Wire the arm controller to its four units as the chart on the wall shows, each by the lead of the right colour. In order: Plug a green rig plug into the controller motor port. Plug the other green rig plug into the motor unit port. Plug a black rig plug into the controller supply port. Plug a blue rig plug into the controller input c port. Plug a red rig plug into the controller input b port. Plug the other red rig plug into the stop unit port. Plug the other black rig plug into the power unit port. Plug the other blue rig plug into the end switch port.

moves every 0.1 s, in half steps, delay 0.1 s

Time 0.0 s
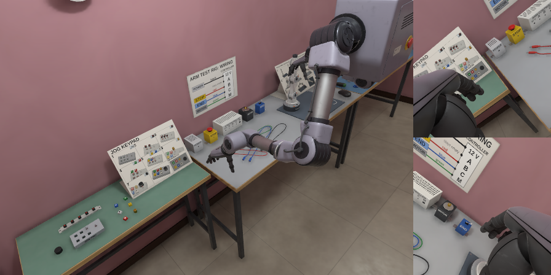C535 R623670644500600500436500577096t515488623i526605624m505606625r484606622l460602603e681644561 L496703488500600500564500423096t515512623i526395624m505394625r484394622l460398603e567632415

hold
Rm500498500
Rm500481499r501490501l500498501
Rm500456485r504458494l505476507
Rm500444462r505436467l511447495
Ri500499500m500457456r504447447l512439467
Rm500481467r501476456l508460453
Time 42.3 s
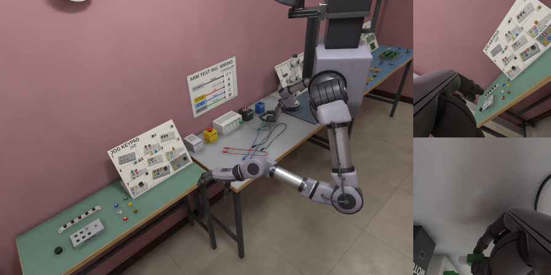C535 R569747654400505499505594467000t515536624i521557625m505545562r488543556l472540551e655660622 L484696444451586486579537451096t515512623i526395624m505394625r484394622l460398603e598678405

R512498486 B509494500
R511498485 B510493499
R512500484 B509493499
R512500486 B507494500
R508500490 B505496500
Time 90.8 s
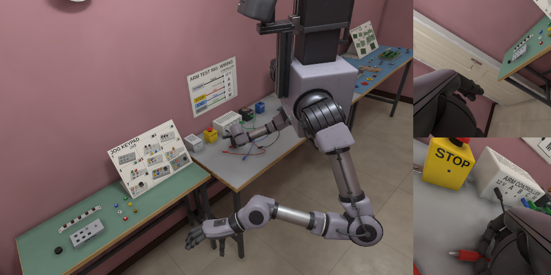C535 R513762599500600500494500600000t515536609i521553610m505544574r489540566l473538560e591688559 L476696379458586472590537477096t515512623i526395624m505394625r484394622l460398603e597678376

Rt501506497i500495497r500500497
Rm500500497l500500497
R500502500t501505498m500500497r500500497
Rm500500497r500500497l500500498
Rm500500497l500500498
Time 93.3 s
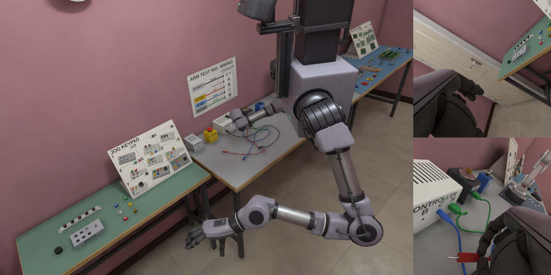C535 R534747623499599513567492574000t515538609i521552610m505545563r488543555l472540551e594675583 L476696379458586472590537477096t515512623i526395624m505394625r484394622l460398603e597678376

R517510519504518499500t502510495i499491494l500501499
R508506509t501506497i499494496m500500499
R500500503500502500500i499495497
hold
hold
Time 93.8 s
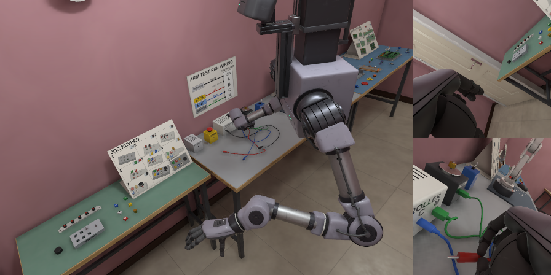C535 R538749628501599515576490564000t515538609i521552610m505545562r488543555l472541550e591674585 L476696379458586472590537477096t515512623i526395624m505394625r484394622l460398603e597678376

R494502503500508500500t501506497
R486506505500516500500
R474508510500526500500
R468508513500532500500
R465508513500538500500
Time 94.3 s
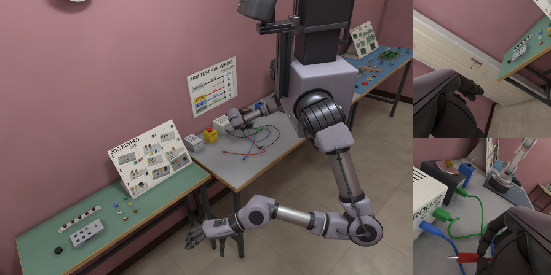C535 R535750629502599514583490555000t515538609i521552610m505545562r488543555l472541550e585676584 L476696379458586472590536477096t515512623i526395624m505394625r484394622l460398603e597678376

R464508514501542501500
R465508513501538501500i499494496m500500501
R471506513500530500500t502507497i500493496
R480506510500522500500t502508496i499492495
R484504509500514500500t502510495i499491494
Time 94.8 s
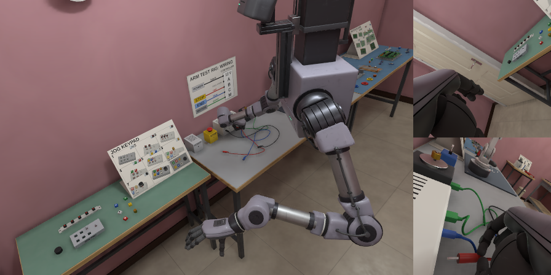C535 R526753633507599513597491522000t515538609i521552610m505545563r488543555l472541550e562679581 L476696379458586472590537477096t515512623i526395624m505394625r484394622l460398603e597678376

R488502508i499490494
R491500511
R491498511
R491498511i499491494
R491498508t502506497i500494496r500500501l500499501
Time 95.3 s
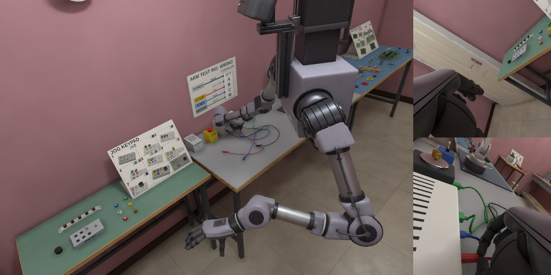C535 R523753635508599512598490518000t514538608i521552610m505545563r488543555l472541550e556678580 L476696379458586472590536477096t515512623i526395624m505394625r484394622l460398603e597678376

Rt502505498i500495497m500499502r500499503l500499502
Rm500499504r500499504l500498503
Rm500499504r500499504l500499503
Rm500500503
hold
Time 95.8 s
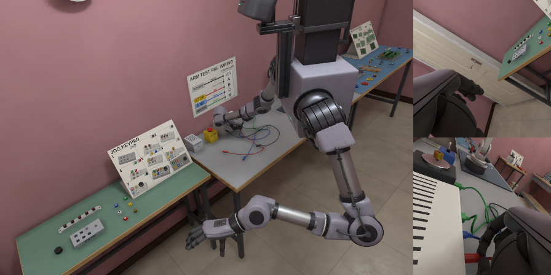C535 R523753635508599512598490518000t513539608i521552610m505544566r488542559l473539553e556678580 L476696379458586472590536477096t515512623i526395624m505394625r484394622l460398603e597678376

R497498503
R506498492500500500500
R518500481
R524504476
R521504478m500500501r500499501l500499501
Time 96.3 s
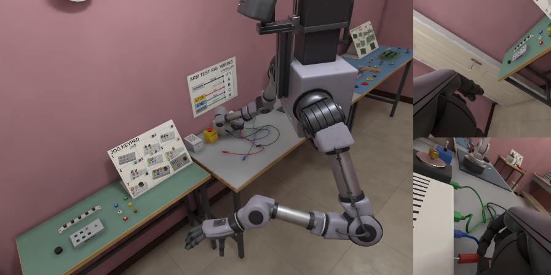C535 R526753632508599513598490518000t514538609i521552610m505544568r488541560l473539554e561679581 L476696379458586472590536477096t515512623i526395624m505394625r484394622l460398603e597678376

R509500486
hold
R500500500
hold
R499500501
R492498510501504501500
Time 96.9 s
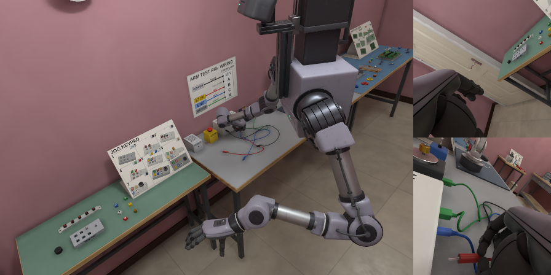C535 R527754630508599512598490518000t514538609i521552610m505544569r489540561l473538555e564679581 L476696379458586472590537477096t515512623i526395624m505394625r484394622l460398603e597678376

R486498518504508504500
R485498519
R488500514501502501500
R491500511
R491500511
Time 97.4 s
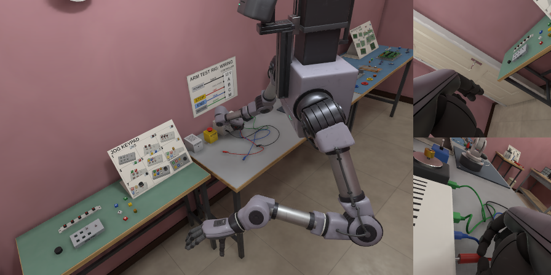C535 R524753634506599514599492514000t514538609i521552610m505544569r489540561l473538555e558678581 L476696379458586472590537477096t515512623i526395624m505394625r484394622l460398603e597678376

R492500510
R492500510
hold
R496498504503500500500
hold
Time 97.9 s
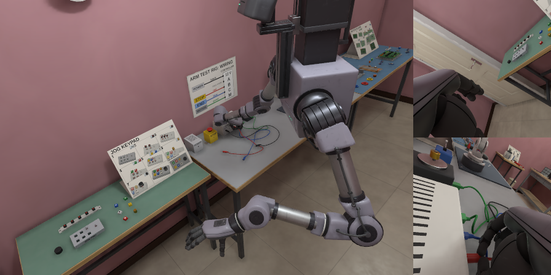C535 R523754636506599514599492514000t514538609i521552610m505544569r489540561l473538555e555678581 L476696379458586472590536477096t515512623i526395624m505394625r484394622l460398603e597678376

hold
hold
R491496505
R487494509m500499501r500500501l500500501
R484494512
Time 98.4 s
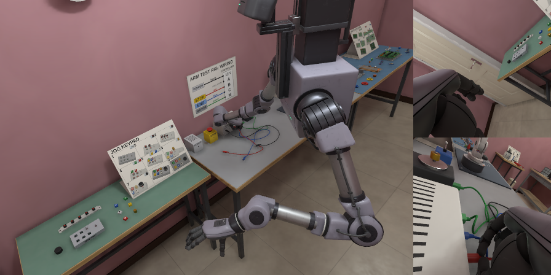C535 R522753636506599515599492514000t513538608i521552610m505544569r489540561l473538555e554678580 L476696379458586472590536477096t515512623i526395624m505394625r484394622l460398603e597678376

R485494513m500500502
R485494513m500500501r500500501l500500501
R485492513i499493496
R484492515501500501500t503505497
R482492516t503506497i499491495r500500499
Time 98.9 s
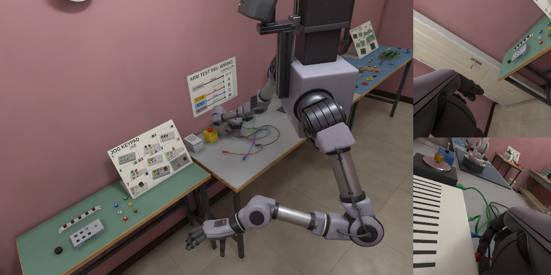C535 R521753637507599514599491513000t512539608i521553611m505544570r489540563l473538557e550677580 L476696378458586472590536477096t515512623i526395624m505394625r484394622l460398603e597678376

R482492516
R482492516t504506497i499489494m500500499l500500499
Rt504507496i499489493
hold
Rt505508495i499487492m500500499
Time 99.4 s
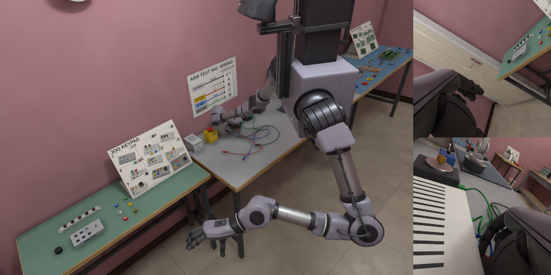C535 R520753638507599514599491513000t512540608i521554611m505544570r489540562l473538556e548676580 L476696378458586472590536477096t515512623i526395624m505394625r484394622l460398603e597678376

hold
Rt505509494i499486491m500500499r500501499l500500499
R494496505
R501500499500500500500t504508496i499489493
R501500499t501503499i500496498r500499500
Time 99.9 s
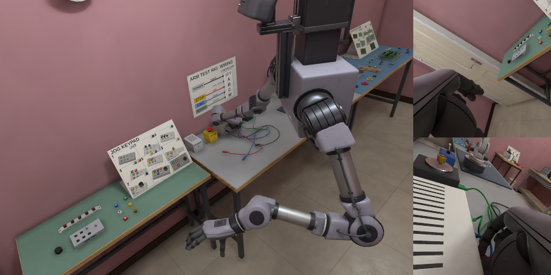C535 R520753638506599515599492513000t512540608i521553611m505544569r488541561l473538555e549677580 L476696379458586472590536477096t515512623i526395624m505394625r484394622l460398603e597678376

Rt499500500i500501500r500499501l500500501
Rt500499500i500502500
hold
Rt500498500i500501500
Rt500496500i500503500
Rt501492500i501507499m500500502r500500501l500500501
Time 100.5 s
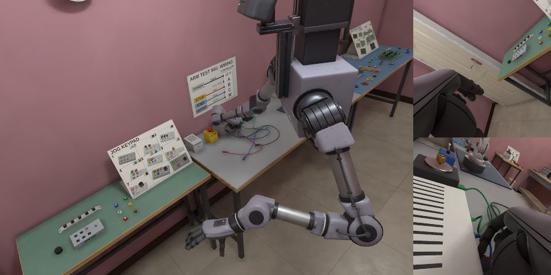C535 R520753638507599514599491513000t512538608i522556611m505544569r489540562l473538556e550677580 L476696379458586472590537477096t515512623i526395624m505394625r484394622l460398603e597678376

Rt502494500m500500504r500500503l500500502
Rt502497500i500503499m500500504l500500503
R501498499t502500500m500500503r500500503
R502480493i500499500m500500502
R505462490500498500500t501500500
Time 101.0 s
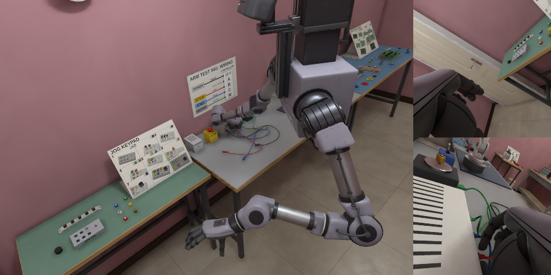C535 R520753637507599514599491513005t514532608i522561610m505543573r489540565l473538559e550677580 L476696379458586472590537477096t515512623i526395624m505394625r484394622l460398603e597678376

R512460486499488499500
R519470483494478497500t501499500i500501500
R528478477493466495500
R532482476495458494500t500498500
R535486476495454494500i500501500
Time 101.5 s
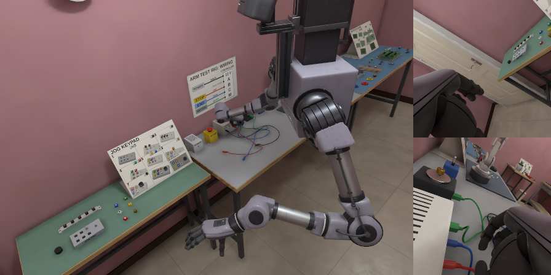C535 R525744633507599513594490532006t516532608i522562610m505543574r489540566l473538559e566677585 L476696379458586472590537477096t515512623i526395624m505394625r484394622l460398603e597678376

R535486476495454494500t500498500i500501500
R531486480495460494500i500501500
R525490483496466496500i500501500
R517492489497476497500
R512494492497484497500
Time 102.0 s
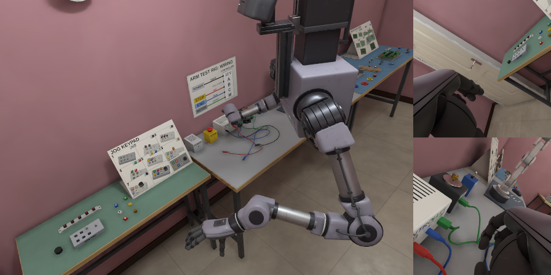C535 R533740627507599512574487566009t515530608i522563610m505543574r489540566l473538559e588672588 L476696379458586472590536477096t515512623i526395624m505394625r484394622l460398603e597678376

hold
R501500499500498500500
hold
hold
R489502483499498501500t500501500i500499500
R475506461496496501500
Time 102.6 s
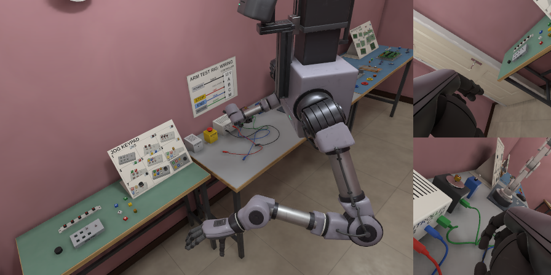C535 R534740626507599512572487569009t515530608i522563610m505543574r489540566l473538559e589673587 L476696379458586472590537477096t515512623i526395624m505394625r484394622l460398603e597678376

R461510436494494503500
R451512423494494503500
R446514414494492503500
R445516410493492504500
R443518408494492505500
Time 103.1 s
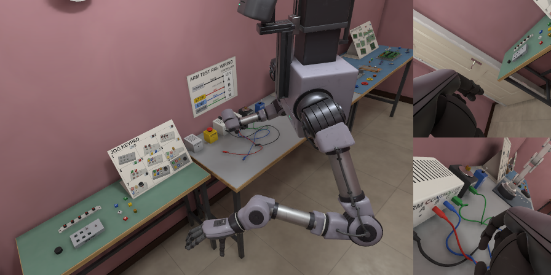C535 R522743607504600506567492574007t515531608i522562610m505543574r489540566l473538559e581686568 L476696379458586472590536477096t515512623i526395624m505394625r484394622l460398603e597678376

R446520411494492505500
R450528416493492504500
R455532427494494503500
R466528445496496501500
R476522462497496503500
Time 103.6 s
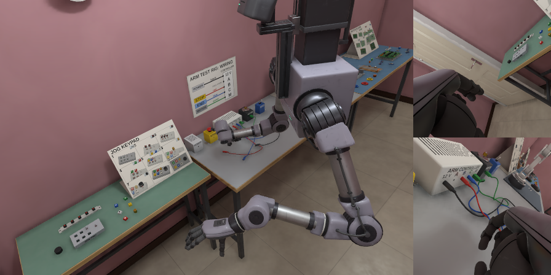C535 R509750585501600501563499578007t515531608i522562610m505543574r489540566l473538559e571693547 L476696379458586471590536477096t515512623i526395624m505394625r484394622l460398603e597678376

R489512483
hold
R500500500
hold
R499504501
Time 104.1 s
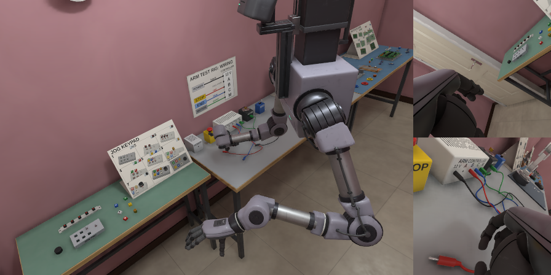C535 R506752581500600500562500579007t515531608i522562610m505543574r489540566l473538559e570693545 L476696379458586472590537477096t515512623i526395624m505394625r484394622l460398603e597678376

R488516505500502500500
R481528509500504500500
R481532509
R488528505500502500500
R496526501
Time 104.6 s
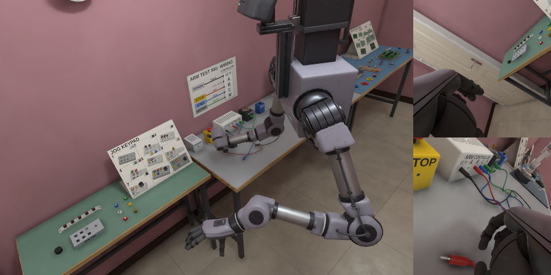C535 R503758582500600500563500578007t515531608i522562610m505543574r489540566l473538559e564693545 L476696379458586472590537477096t515512623i526395624m505394625r484394622l460398603e597678376

R499522499
R500514500
R500506500
hold
R500500500t500501500i500498500
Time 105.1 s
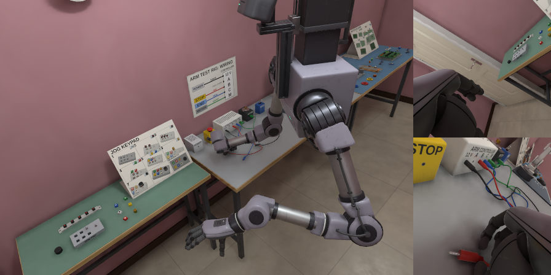C535 R503762582500600500563500577007t515531608i522562610m505543574r489540566l473538559e563693544 L476696379458586472590537477096t515512623i526395624m505394625r484394622l460398603e597678376

R500502500t500504500i500495500
hold
Rt500504500i500495500
Rt500503500i499495500
Ri500495500
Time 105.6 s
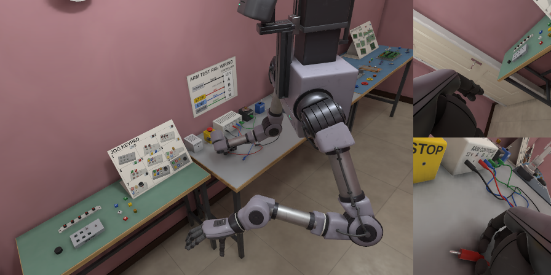C535 R503762582500600500563500577000t515535608i522556610m505543574r489540566l473538559e563693544 L476696379458586472590537477096t515512623i526395624m505394625r484394622l460398603e597678376

Rt500503500i500495500
Rt500501500i500499499
Rt501501499i500498498
Rt501504498i500495497m500500497r500500497l500500498
hold
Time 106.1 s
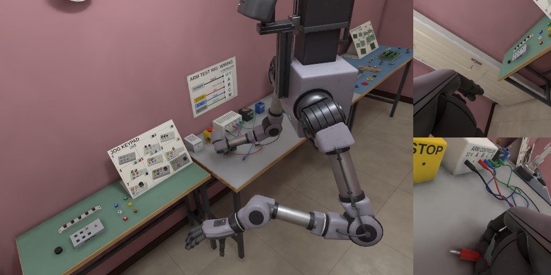C535 R503762582500600500563500577000t516536608i521553609m505543574r489540566l473538559e563693544 L476696379458586472590537477096t515512623i526395624m505394625r484394622l460398603e597678376

Rm500500497r500500497l500500498
R500502500m500500497r500500497l500500498
Rm500500497l500500498
Rm500500497r500500497l500500498
Rm500500497r500501497l500500498
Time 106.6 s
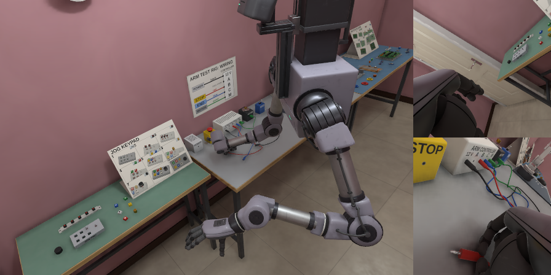C535 R503762583500600500563500577000t515536608i521552609m505543568r489540561l473538555e563693544 L476696379458586472590537477096t515512623i526395624m505394625r484394622l460398603e597678376

hold
Rt501506498i500495497m500501498l500501498
Rt501509496i499492495m500501498r500501499
R500500500t501511495i499490494m500501498r500501499l500501498
R500496500t502511495m500501498r500501498
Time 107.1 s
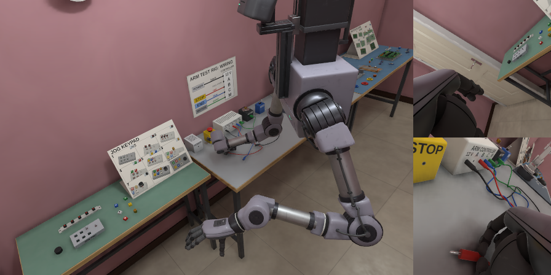C535 R503762583500600500563500577000t515537608i521551609m505545565r488542558l473539553e563693544 L476696379458586472590537477096t515512623i526395624m505394625r484394622l460398603e597678376

R500488500i499490494l500501498
R500472500497502500500t502508496i499492495m500500499l500501499
R500454503496504501500t502505498i500495497m500499501r500500501
R502434509490508504500t502504498i500496498m500499502r500499502l500499502
R505424517484514506500m500499504r500499503l500499503
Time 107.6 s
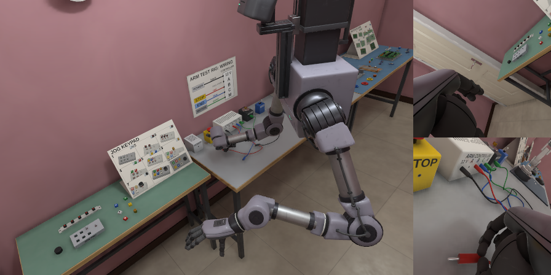C535 R503752583498600496566504575000t514537608i521551609m505544564r488542557l472540551e566692548 L476696379458586472590537477096t515512623i526395624m505394625r484394622l460398603e597678376

R507452534478520509500
R509488549473526511500m500500503r500499503l500499502
R511508547471526513500
R510514537477522513500
R506516524481518512500
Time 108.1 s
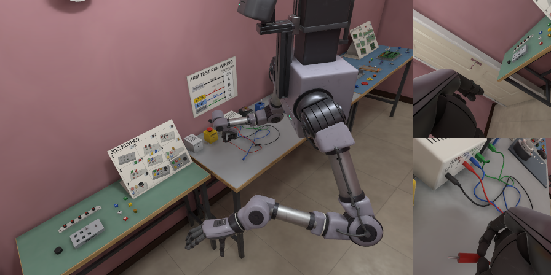C535 R504747592486597478577524559000t514537608i521551610m505544568r489541561l473538555e570687567 L476696379458586472590537477096t515512623i526395624m505394625r484394622l460398603e597678376

R505512517485512508500
R502506509493506504500
hold
R500500500
hold
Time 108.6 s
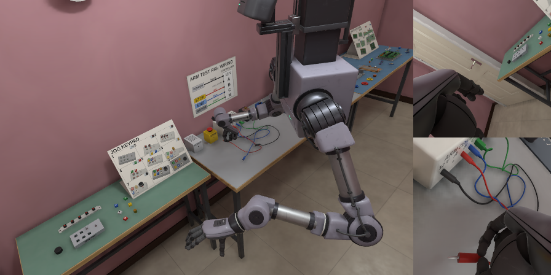C535 R505750594480594472580532551000t514537608i521551610m505544568r489541561l473538555e573682576 L476696379458586472590537477096t515512623i526395624m505394625r484394622l460398603e597678376

hold
hold
R491502505500508500500
R483504511500514500500
R471506518500522500500
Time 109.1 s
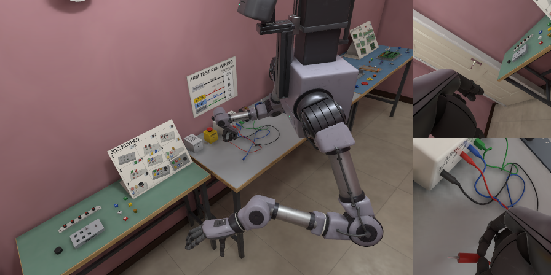C535 R504750595479594473582532548000t514537608i521551610m505544568r489541561l473538555e572682576 L476696379458586472590536477096t515512623i526395624m505394625r484394622l460398603e597678376

R464508522500528500500
R459508526501532501500
R461510525501532501500
R466508522500528500500
R472506517501522499500
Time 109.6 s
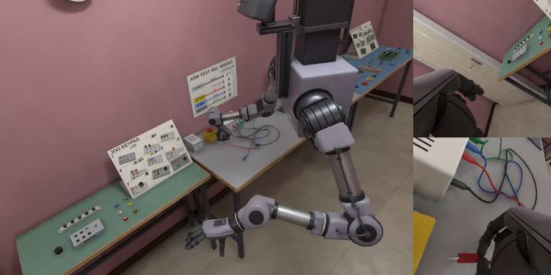C535 R493752602472594479592533522000t514537608i521551610m505544568r489541561l473538555e557681576 L476696379458586472590537477096t515512623i526395624m505394625r484394622l460398603e597678376

R478504515503514500500
R484502512501508501500
R490500512
R490500512
R491500511
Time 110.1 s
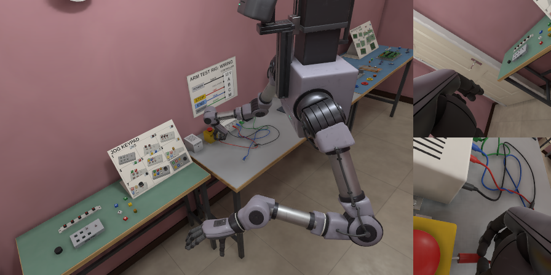C535 R489753605470594482593533516000t514537608i521551610m505544568r489541561l473538555e552680575 L476696379458586472590537477096t515512623i526395624m505394625r484394622l460398603e597678376

R494498508
R495498507
hold
hold
hold
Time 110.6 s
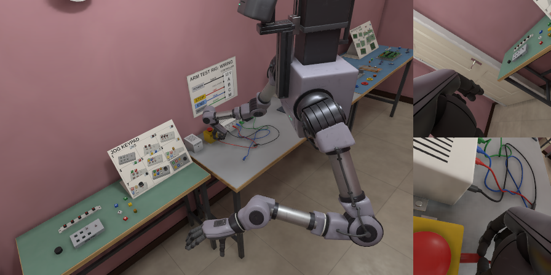C535 R488753607470594482593533516000t514537608i521552610m505544568r489541561l473538555e549679575 L476696379458586472590536477096t515512623i526395624m505394625r484394622l460398603e597678376

R493498507m500500501l500500501
R488498511r500500501
R485496513m500500502l500500502
R485494513
R485492513i499494497r500500501
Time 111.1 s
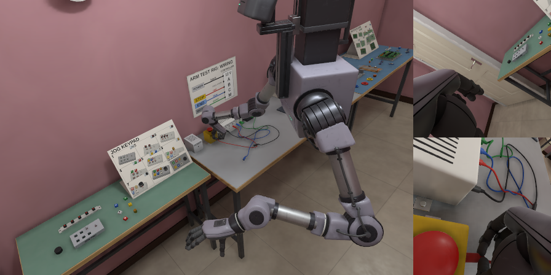C535 R487753608471594482593532516000t513538608i521552610m505544570r489541562l473538556e547679575 L476696378458586472590536477096t515512623i526395624m505394625r484394622l460398603e597678376

R485492513t503505498i500493496
R484492515
R484492515t503506497i499491495m500500499l500500499
R482490516
R485492516t504507497i499490494r500500499
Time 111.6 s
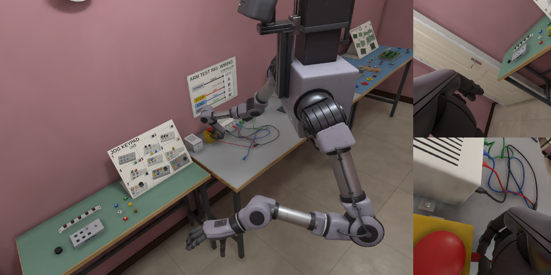C535 R485753609471594482593532516000t513539608i521553611m505544570r489541563l473538556e545678575 L476696378458586472590536477096t515512623i526395624m505394625r484394622l460398603e597678376

Rt504507496i499489493
hold
Rt504508496i499487492m500500499r500500499
Rt504509495i499487491l500500499
R488492511
R494496505500500500500t505510494i499486490m500500499r500500499
R501500499t504508496i499489493
